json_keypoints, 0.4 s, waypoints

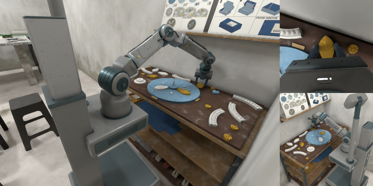R 756 -77 34, 28 14 -95, 43 -90 -1, 54. Base. Camera -199 -502 458, 55 68 -49, 78 -62 2
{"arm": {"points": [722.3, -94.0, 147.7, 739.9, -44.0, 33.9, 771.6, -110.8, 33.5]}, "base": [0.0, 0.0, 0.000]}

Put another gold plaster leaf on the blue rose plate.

{"arm": {"points": [709.2, -81.9, 173.0, 728.8, -36.2, 59.2, 756.6, -94.1, 58.9]}}
